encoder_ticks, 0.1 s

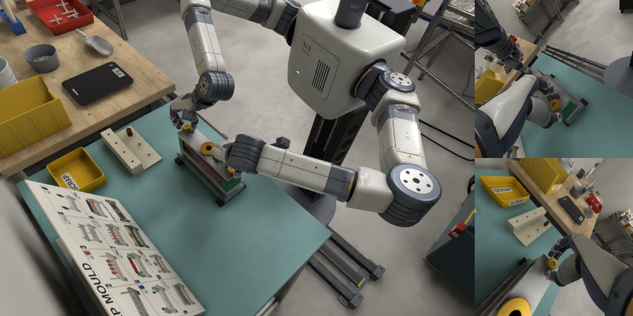R joints 116 14 -116 99 90 -98 141, 533 -92 996, 0 0 -100, 44 -90 0, 28, tips 15 24 124, 24 66 125, 6 67 125, -10 42 56, -22 42 51. L joints 98 46 -96 100 124 -65 -53, 492 115 993, -1 1 -100, 17 99 1, 28, tips 14 -23 124, 24 -66 126, 6 -66 125, -10 -43 56, -22 -42 51. Torso joints 662. Base. Camera 784 535 1709, -36 -49 -79, -84 54 5
3364,2209,729,3173,3067,937,3655,28,15,24,124,24,66,125,6,67,125,-10,42,56,-22,42,51,3158,2576,960,3184,3458,1308,1442,28,14,-23,124,24,-66,126,6,-66,125,-10,-43,56,-22,-42,51,662,0,0,2048

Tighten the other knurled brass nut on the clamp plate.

3387,2279,720,3283,2945,1055,3466,35,15,20,124,24,71,125,6,71,125,-10,41,62,-22,41,54,3228,2629,879,3298,3314,1474,1781,37,15,-21,124,24,-73,126,6,-71,125,-10,-41,61,-21,-40,55,663,0,0,2048
